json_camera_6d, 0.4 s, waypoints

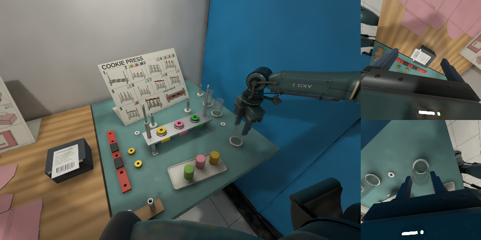R 244 30 593, 0 75 66, 20 65 -74, 48. L -452 39 282, 0 75 66, -74 -44 51, 110. Base. Head -19 41. Camera 511, 0 -75 -66
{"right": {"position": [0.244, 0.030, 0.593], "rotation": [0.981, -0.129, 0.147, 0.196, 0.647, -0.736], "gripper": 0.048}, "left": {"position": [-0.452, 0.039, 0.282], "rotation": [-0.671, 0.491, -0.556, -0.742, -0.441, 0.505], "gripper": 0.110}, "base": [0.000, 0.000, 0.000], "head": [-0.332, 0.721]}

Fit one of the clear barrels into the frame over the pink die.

{"right": {"position": [0.196, -0.005, 0.577], "rotation": [0.805, -0.391, 0.446, 0.593, 0.532, -0.604], "gripper": 0.038}, "left": {"position": [-0.452, 0.039, 0.282], "rotation": [-0.671, 0.491, -0.556, -0.742, -0.441, 0.505], "gripper": 0.110}, "base": [0.000, 0.000, 0.000], "head": [-0.334, 0.721]}
